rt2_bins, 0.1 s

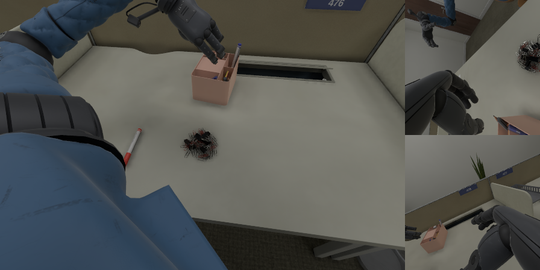R 450 -45 315, -17 83 -53, 98 21 1, 96, tips 17 -13 122, 29 106 123, 6 107 125, -18 107 121. L 484 436 203, 59 -4 -80, 4 100 -2, 29, tips 16 -24 123, 26 -70 125, 6 -70 125, -13 -40 67. Camera 173 62 451, 39 51 -77, 79 -61 0

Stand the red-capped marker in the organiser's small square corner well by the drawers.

0 128 128 128 128 128 128 0 128 128 128 128 128 128 128 128 128 128 128 128 111 134 121 128 142 140 178 128 128 128 128 128 128 128 128 128 128 128 128
